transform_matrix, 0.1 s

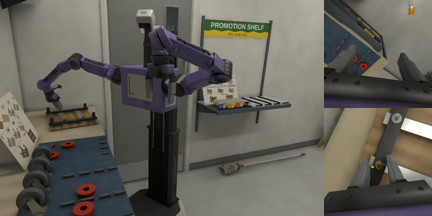R 249 -737 72, -47 -6 -88, -13 99 0, 38. L 436 393 357, 0 0 -100, 0 100 0, 94. Base. Camera 1098 906 550, -77 -58 -27, -61 79 2
right matrix: -0.871 -0.126 -0.475 0.249 -0.111 0.992 -0.060 -0.737 0.479 0.000 -0.878 0.072; gripper: 0.038
left matrix: -1.000 0.000 0.000 0.436 0.000 1.000 -0.001 0.393 0.000 -0.001 -1.000 0.357; gripper: 0.094
base: 0.000 0.000 0.000

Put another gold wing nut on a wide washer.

right matrix: -0.872 -0.126 -0.474 0.249 -0.111 0.992 -0.060 -0.737 0.477 0.001 -0.879 0.070; gripper: 0.052
left matrix: -1.000 0.000 0.002 0.436 0.000 1.000 0.000 0.392 -0.002 0.000 -1.000 0.357
